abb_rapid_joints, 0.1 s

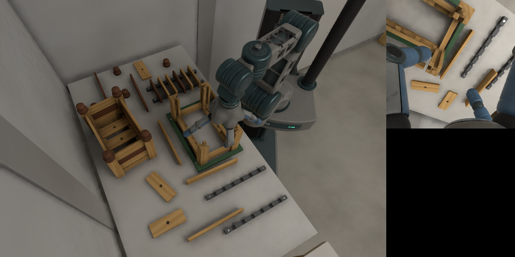R joints 33 3 -23 116 3 87 -59, 371 -222 255, 0 0 -100, 94 35 0, 87, tips 0 -52 158, 124 0 138, 0 53 158, -124 0 138. Torso joints 587. Base. Camera 809 -260 979, -51 -7 -86, -15 99 1
MoveAbsJ [33.1,2.9,-23.4,115.9,3.3,87.5,-59.5], vmax, fine, tool0;
g_MoveTo 86.5;
Set_thumb [0.0,-52.2,157.5];
Set_index [123.6,0.0,138.3];
Set_middle [0.0,53.3,157.7];
Set_ring [-123.5,0.0,138.3];
Set_torso [586.7];
Set_base [0.0,0.0,0.0];

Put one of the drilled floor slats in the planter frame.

MoveAbsJ [33.1,5.9,-15.2,111.3,1.6,84.0,-51.8], vmax, fine, tool0;
g_MoveTo 85.7;
Set_thumb [0.0,-52.2,157.7];
Set_index [123.9,0.0,138.1];
Set_middle [0.0,52.9,157.9];
Set_ring [-123.8,0.0,138.1];
Set_base [0.1,0.0,0.0];
